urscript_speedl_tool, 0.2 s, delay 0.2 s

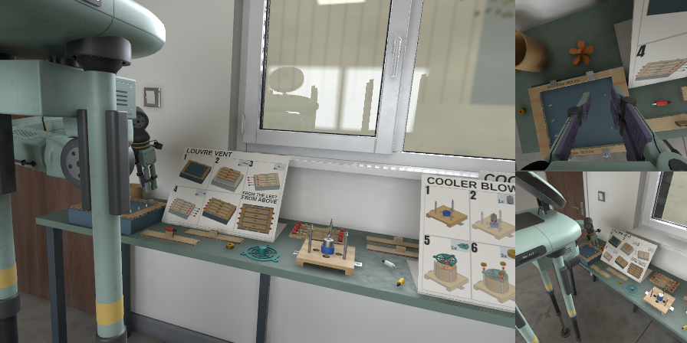R -384 245 1079, 3 95 32, 85 15 -51, 32. Base. Camera 1114, 1 16 99, 100 -6 0

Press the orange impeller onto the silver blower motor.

speedl(in_tool([0.209, -0.079, 0.117, 0.07, 0.02, 0.03]), a=5)
rq_move(187)
set_base([0.000, 0.000, 0.00])
